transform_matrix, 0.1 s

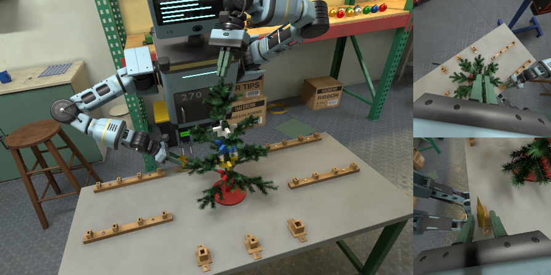R 220 -168 65, 0 71 -70, 100 0 0, 34. L 428 9 523, 32 -38 -86, -76 -65 0, 5. Base. Camera 1113 -186 769, -82 15 -56, 24 97 -9
right matrix: -0.002 1.000 -0.003 0.220 0.704 0.003 0.710 -0.168 0.710 -0.001 -0.704 0.065; gripper: 0.034
left matrix: 0.559 -0.763 0.325 0.428 -0.660 -0.646 -0.383 0.009 0.502 -0.001 -0.865 0.523; gripper: 0.005
base: 0.000 0.000 0.000

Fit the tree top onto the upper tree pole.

right matrix: -0.001 1.000 -0.003 0.219 0.704 0.003 0.710 -0.163 0.710 -0.001 -0.704 0.063
left matrix: 0.559 -0.763 0.325 0.428 -0.659 -0.647 -0.384 0.009 0.503 0.000 -0.864 0.519; gripper: 0.000
